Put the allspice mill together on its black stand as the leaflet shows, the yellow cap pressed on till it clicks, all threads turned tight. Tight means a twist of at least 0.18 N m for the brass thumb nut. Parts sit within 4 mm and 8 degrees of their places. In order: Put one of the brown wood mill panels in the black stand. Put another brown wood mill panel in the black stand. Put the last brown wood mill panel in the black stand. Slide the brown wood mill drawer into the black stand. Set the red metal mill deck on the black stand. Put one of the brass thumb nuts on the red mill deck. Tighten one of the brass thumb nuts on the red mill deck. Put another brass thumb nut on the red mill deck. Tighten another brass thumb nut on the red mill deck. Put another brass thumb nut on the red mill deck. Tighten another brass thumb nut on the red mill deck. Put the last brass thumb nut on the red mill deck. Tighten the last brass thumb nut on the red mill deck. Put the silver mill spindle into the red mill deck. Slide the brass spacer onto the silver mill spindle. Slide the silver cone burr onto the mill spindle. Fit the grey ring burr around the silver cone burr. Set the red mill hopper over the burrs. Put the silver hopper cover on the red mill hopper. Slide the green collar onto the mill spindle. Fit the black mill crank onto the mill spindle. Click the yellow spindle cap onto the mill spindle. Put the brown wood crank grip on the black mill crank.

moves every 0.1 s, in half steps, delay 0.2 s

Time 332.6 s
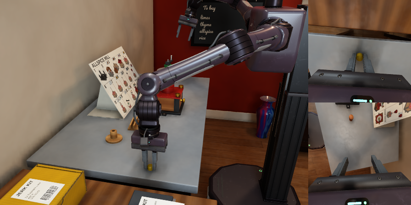C523 R547565642472595487406476525064e637511673 L498636424500600500403500524019e565538442

L508442532
L513434560
L517432581
L518434594
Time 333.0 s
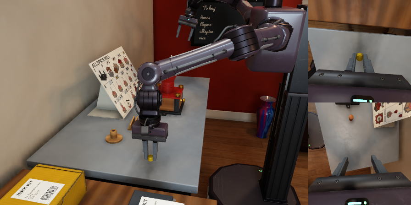C523 R547565642472595487406476525064e637511674 L499627429500600500403500524019e568534439

L520436601
L519440603e499476503
L520442605e491464512
L520444605e487458520
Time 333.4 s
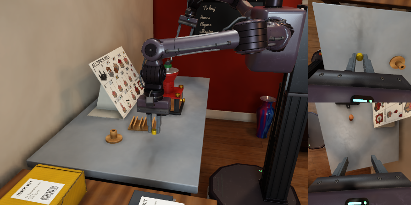C523 R547565642472595487406476525064e637511673 L502613449500600499403500524019e573529435

L522444604e482458528
L520442605e479450534
L520442605e477444542
L520444605e479436550
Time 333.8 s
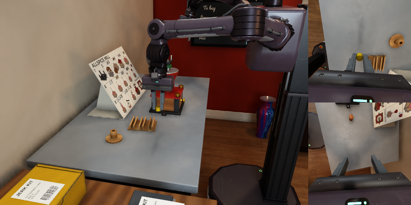C523 R547565642472595487406476525064e637511674 L506601472500600499403500524019e571521439

L519444603500498500500e480440555
L519442603e481440561
L520444605e483446564
L521444602e488444571
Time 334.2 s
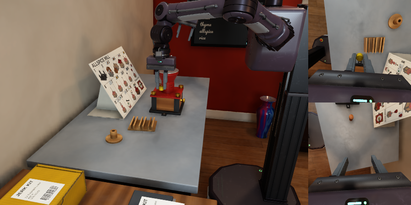C523 R547565642472595487406476525064e637511674 L511587498500600499403500523019e567504452

L521444602e491450574
L519444603e496448580
L519446603e497456582
L518448602e500462584
